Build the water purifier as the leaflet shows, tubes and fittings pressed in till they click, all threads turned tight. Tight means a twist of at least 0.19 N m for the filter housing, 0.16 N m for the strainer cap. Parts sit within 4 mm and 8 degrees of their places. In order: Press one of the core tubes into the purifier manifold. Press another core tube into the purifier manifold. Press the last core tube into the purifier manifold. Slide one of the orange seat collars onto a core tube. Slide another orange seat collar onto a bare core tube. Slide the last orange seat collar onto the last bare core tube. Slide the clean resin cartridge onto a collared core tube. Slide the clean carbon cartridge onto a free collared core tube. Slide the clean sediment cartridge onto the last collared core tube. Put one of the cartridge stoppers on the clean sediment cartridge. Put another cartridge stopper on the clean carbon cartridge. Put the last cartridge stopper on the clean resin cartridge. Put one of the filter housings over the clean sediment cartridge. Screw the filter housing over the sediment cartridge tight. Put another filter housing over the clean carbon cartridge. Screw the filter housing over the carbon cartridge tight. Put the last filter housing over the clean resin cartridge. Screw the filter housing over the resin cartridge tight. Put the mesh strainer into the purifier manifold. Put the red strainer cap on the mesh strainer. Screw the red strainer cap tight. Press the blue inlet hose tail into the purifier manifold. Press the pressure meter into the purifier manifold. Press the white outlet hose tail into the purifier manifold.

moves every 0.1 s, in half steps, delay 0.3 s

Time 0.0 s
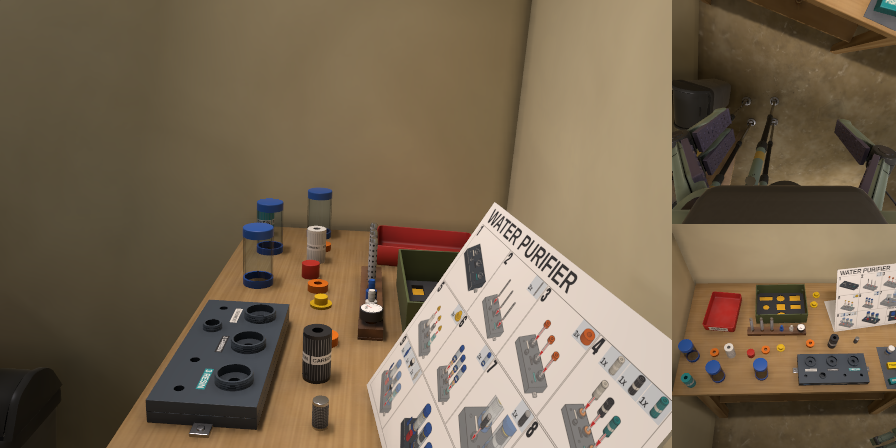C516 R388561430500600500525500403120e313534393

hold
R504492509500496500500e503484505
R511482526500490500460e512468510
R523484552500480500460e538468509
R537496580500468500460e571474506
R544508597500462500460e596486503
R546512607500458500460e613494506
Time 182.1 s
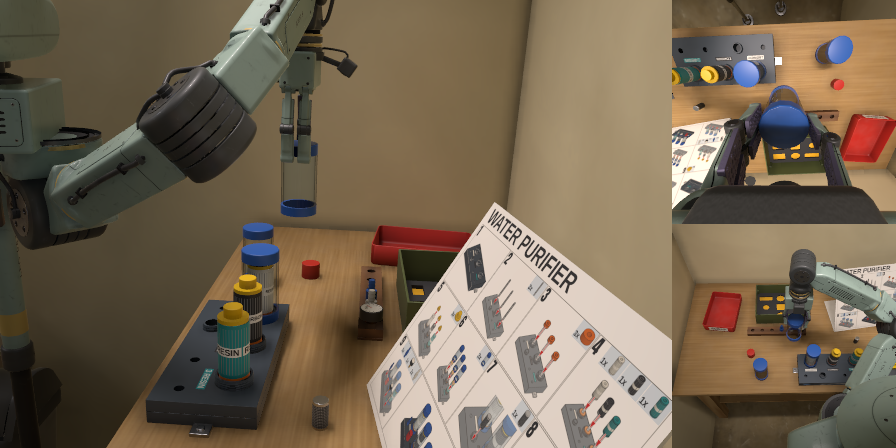C516 R488544493500600500509500600055e465525417

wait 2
B499499500
B492494500
B481486500
B468476500
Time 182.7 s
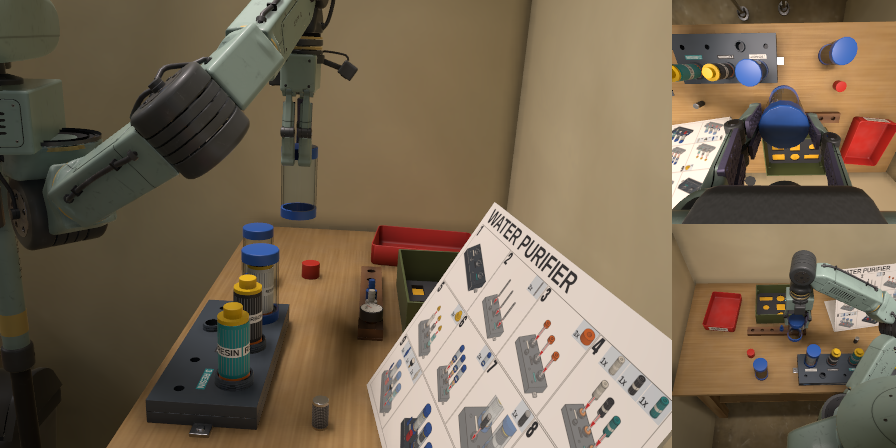C516 R488545493500600500508501600055e464524416

B460469500
B458467500
B462470500
B472478500
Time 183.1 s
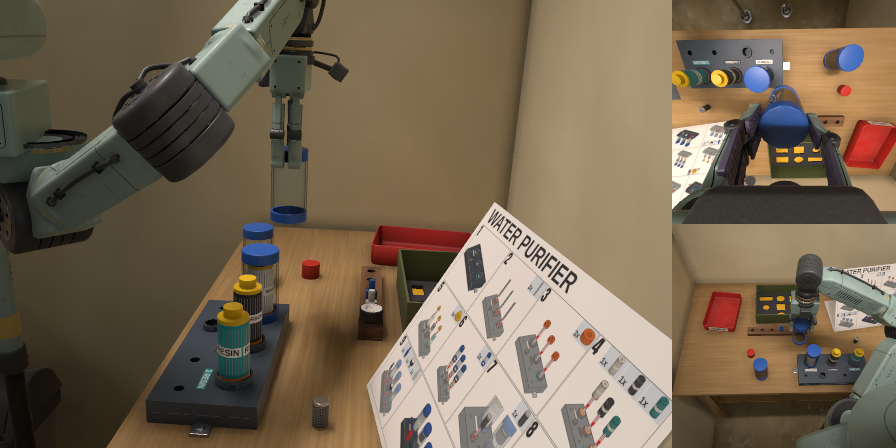C516 R483545487499600499508501600055e458524410

B485488500
hold
hold
hold
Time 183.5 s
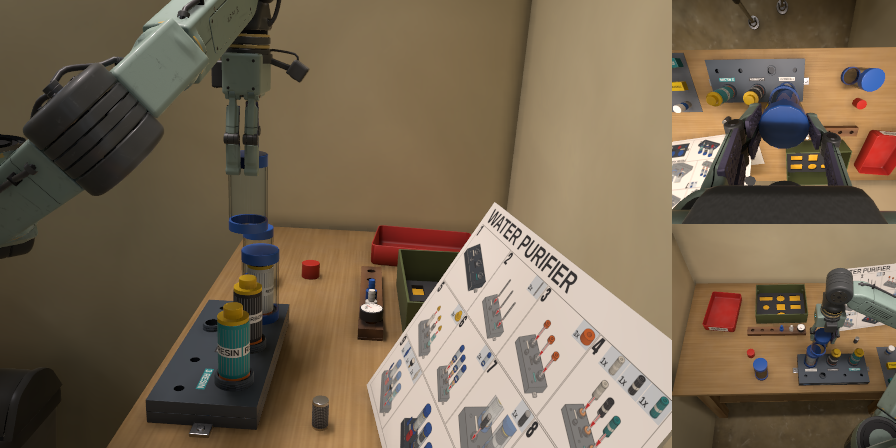C516 R469545470500600500508500600055e444525393

hold
hold
hold
R501492494500494500500
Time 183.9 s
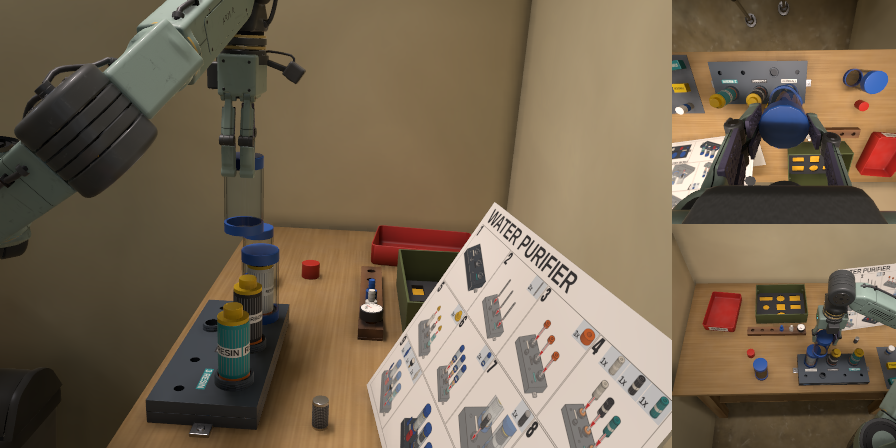C516 R469545471500600499508501600055e445524394

R503484485500484500500e495500495
R505488474500474500500e487500486
R508500468500468500500e481502477
R509508463500464500500e480508473
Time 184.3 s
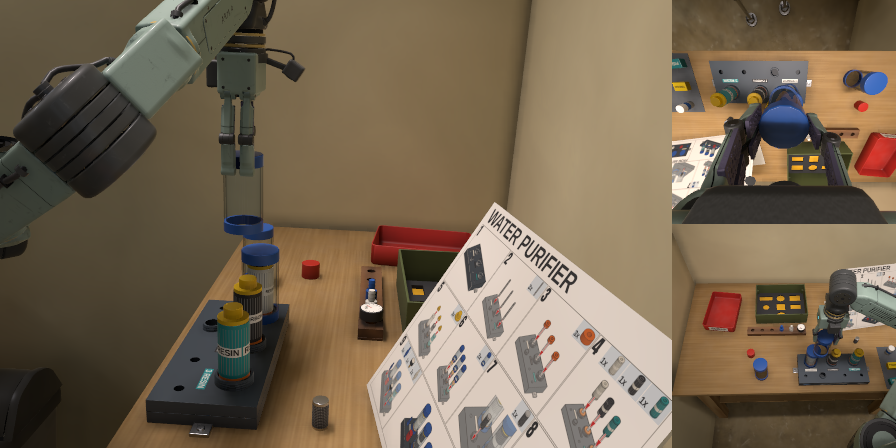C516 R469544470500600500505500600055e445525394

R509512462500462500500e483510475
R509514462500462500500e483512475
R509514462500462500500e480512473
R509516463500462500500e483514475
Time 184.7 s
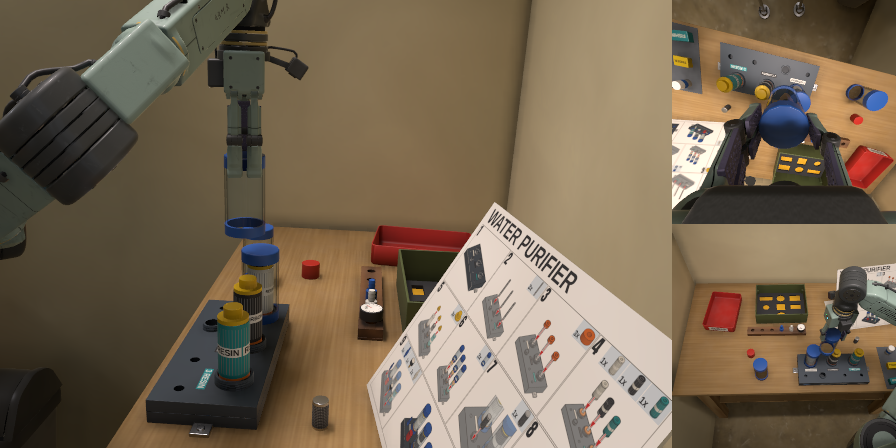C516 R471544463500600500482500598055e442525390

R509516465500464500500e485516477
R506516470500470500500e488516480
R505518476500476500500e489516484
R505516483498482498500e489508488
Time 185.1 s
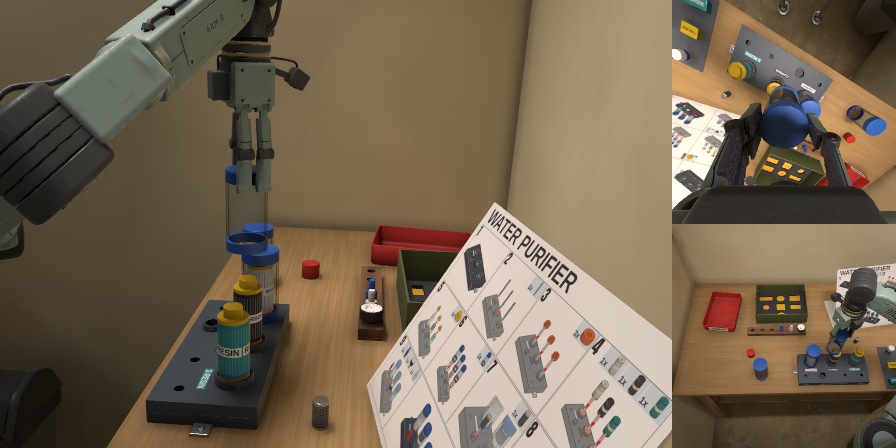C516 R473548455500600500453500588055e437529383

R502514489498488500500e488500490
R501510496500494500500e484490491
R500510498e485488495
Re489492496
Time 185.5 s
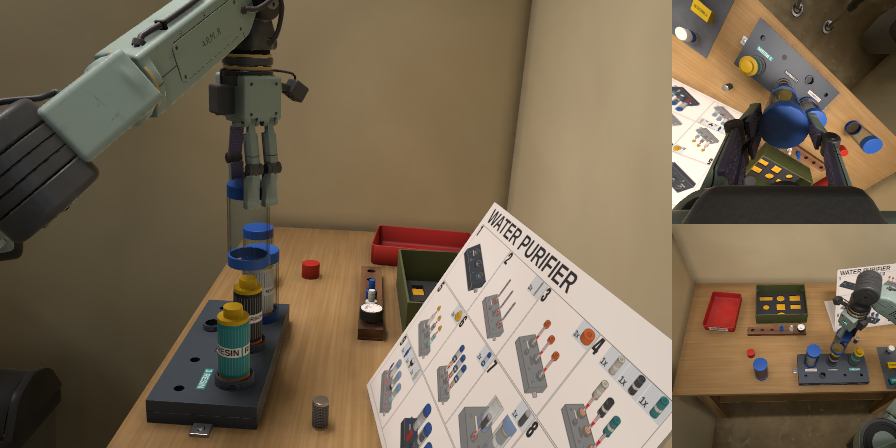C516 R474551451500600500441500581055e435531381

hold
hold
hold
hold
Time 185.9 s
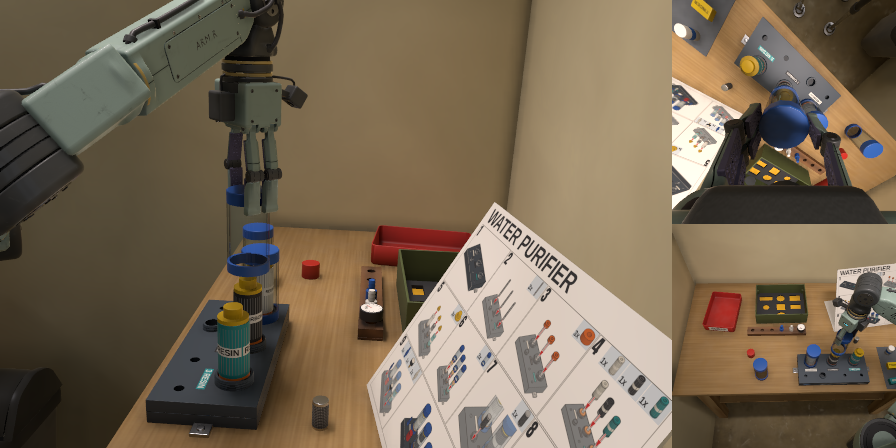C516 R474552450500600500440500580055e433530380

R500510500
R500522500
R500530500
R500536500e498516490
R500550500e498522488
R500564500e497532484
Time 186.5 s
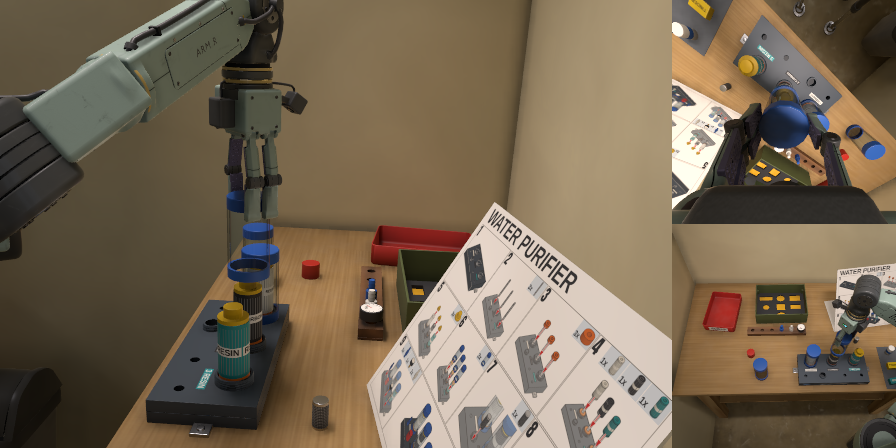C516 R474556450500600500440500580055e433532379

R500570500e493526485
R500564500e481502486
R498546500e482492489
R500530498e491500494
